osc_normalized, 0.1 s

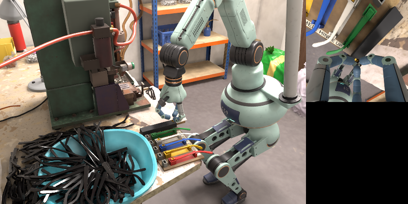R 451 171 38, 1 -1 -100, 13 -99 1, 15, tips 0 -16 132, 13 8 133, -14 8 132. Base. Camera 848 926 593, -34 -80 -49, -92 40 -3

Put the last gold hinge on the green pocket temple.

[-0.001, 0.000, -0.019, 0.002, 0.006, -0.002, 0.78, 0.000, 0.000, 0.000, 0.000, 0.000, 0.000, 0.000, 0.000, 0.000, 0.000, 0.000, 0.000]
